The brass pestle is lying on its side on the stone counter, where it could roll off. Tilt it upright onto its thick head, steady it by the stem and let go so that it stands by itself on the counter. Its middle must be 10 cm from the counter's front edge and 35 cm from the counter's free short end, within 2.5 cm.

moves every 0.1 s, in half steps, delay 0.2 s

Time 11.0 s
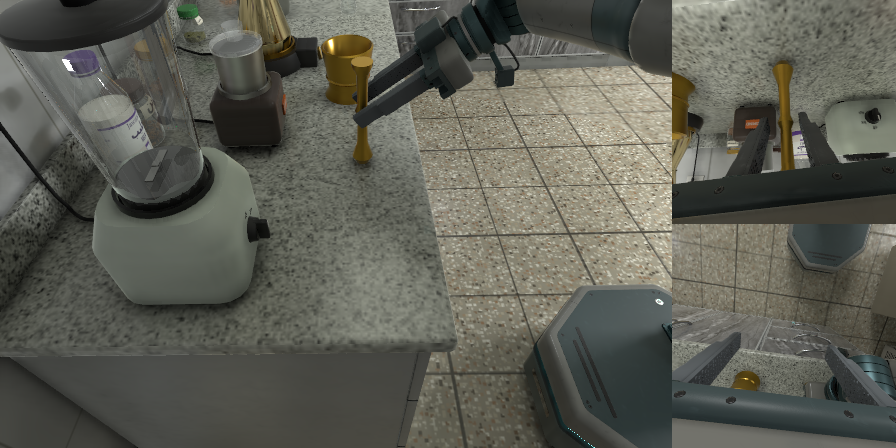C546 R568547426500600500498500400128e614491497 L504587395421561506499508400059e581525312

L582456492
L596444492
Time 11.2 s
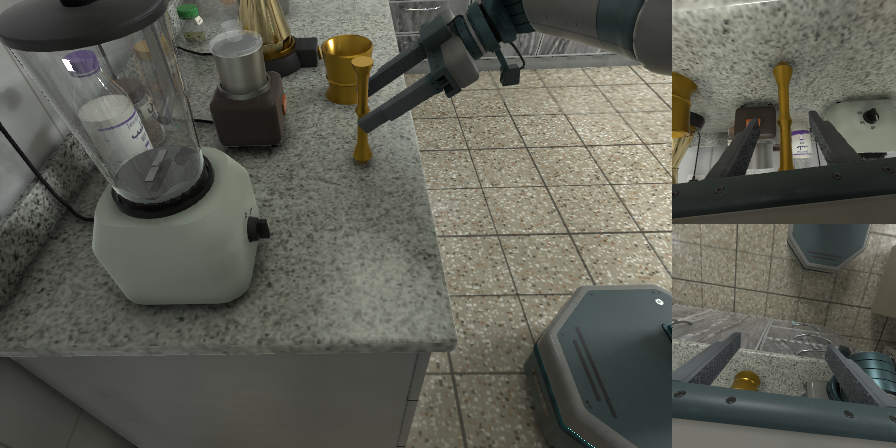C546 R568547426500600500498500400128e614491497 L506587395421561506499509400074e581525311

L600434490e499468476
L594434492e500466482
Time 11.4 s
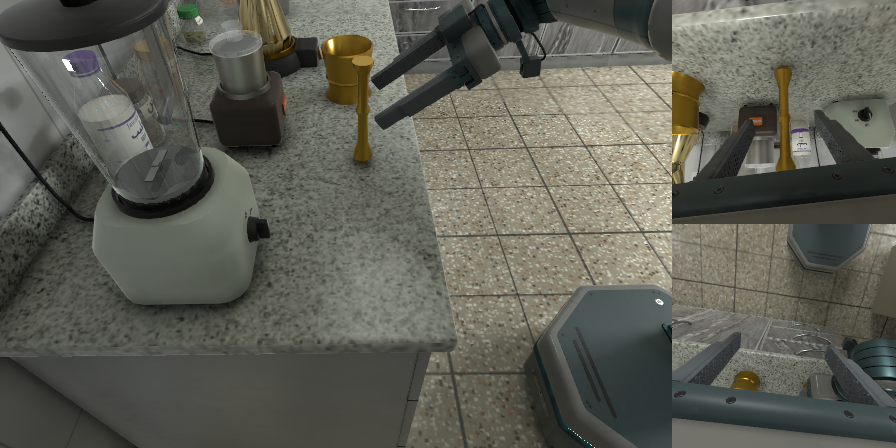C546 R568547426500600500498500400128e614491497 L514582394421561506499508400090e580522309

L582440492
L557454493
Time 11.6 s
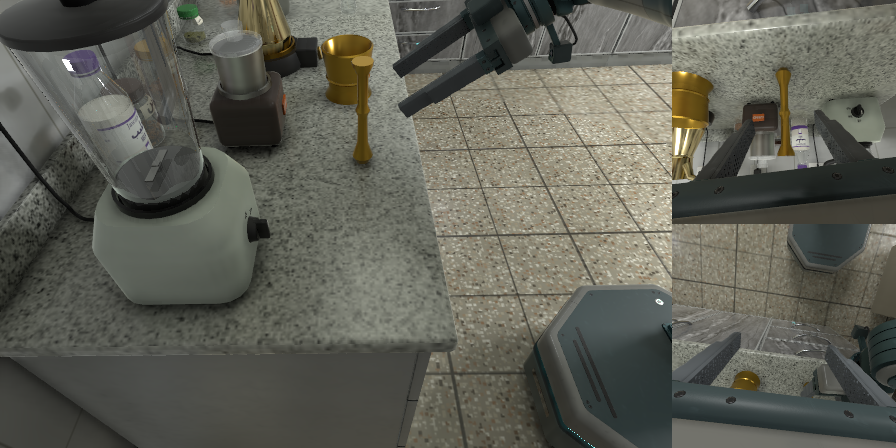C546 R568547426500600500498500400128e614491497 L523577394421561506499508400090e580519307

L533472494
hold
